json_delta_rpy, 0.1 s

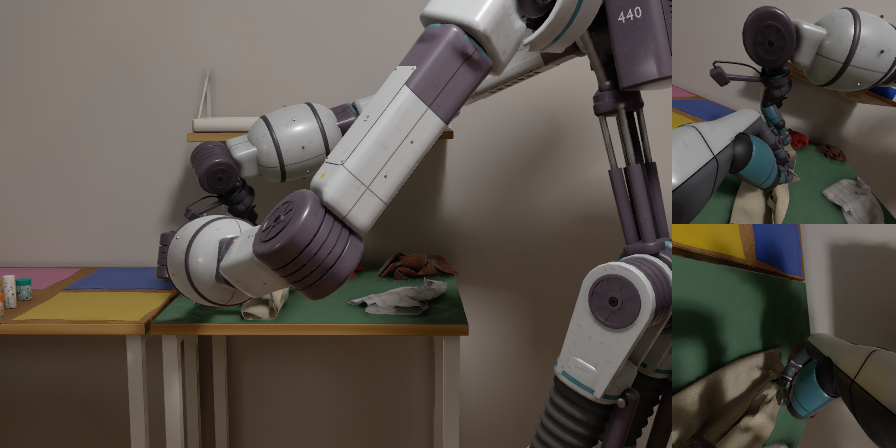R 702 57 844, -51 -46 -73, 81 -54 -23, 0, tips 22 52 150, 30 71 154, 6 67 153. L 612 163 851, -22 -84 -49, -88 38 -27, 0, tips 21 -48 154, 31 -62 155, 6 -60 154. Base. Camera -784 1398 1202, 69 -71 -14, -72 -70 -1

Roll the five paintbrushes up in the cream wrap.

{"right": {"position": {"x": 5.4, "y": 4.2, "z": -1.6}, "rotation": {"roll": 0.5, "pitch": 0.5, "yaw": 0.4}}, "left": {"position": {"x": 5.8, "y": 5.3, "z": -2.0}, "rotation": {"roll": -0.5, "pitch": 0.5, "yaw": -0.1}}}
